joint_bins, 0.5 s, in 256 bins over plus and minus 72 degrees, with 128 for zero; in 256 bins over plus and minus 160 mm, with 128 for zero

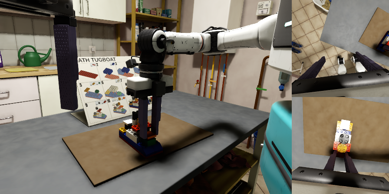R joints 80 59 -86 121 -97 89 -82, 383 -240 72, 0 0 -100, -58 -82 0, 31. L joints 113 29 -95 100 -70 92 -110, 429 99 234, 0 0 -100, 0 -100 0, 128. Torso joints 342. Base. Camera 236 251 318, 30 -92 -26, -95 -32 3

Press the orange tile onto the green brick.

127 128 128 127 127 127 127 0 128 128 128 128 128 128 128 255 128 128 128 128
